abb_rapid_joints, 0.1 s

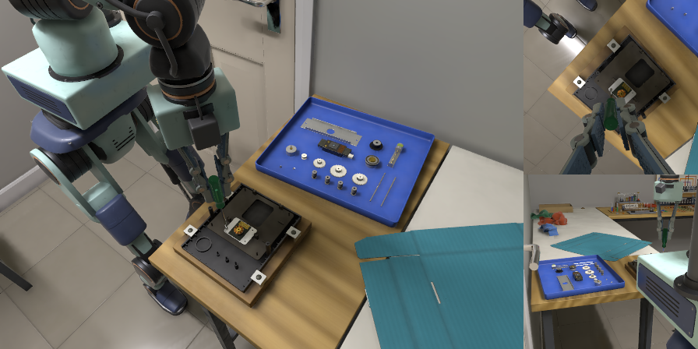R joints 69 42 70 119 -50 56 -116, 431 -99 165, 1 0 -100, 57 82 0, 16. Torso joints 388. Base. Camera 701 -335 585, -39 52 -75, 84 54 -6
MoveAbsJ [68.7,42.4,70.4,119.1,-50.2,56.0,-116.4], vmax, fine, tool0;
g_MoveTo 16.1;
Set_torso [388.2];
Set_base [0.0,0.0,0.0];

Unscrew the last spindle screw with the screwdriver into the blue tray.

MoveAbsJ [68.9,42.2,70.7,119.0,-50.0,56.2,-116.5], vmax, fine, tool0;
g_MoveTo 0.0;
Set_base [0.0,-0.1,0.0];
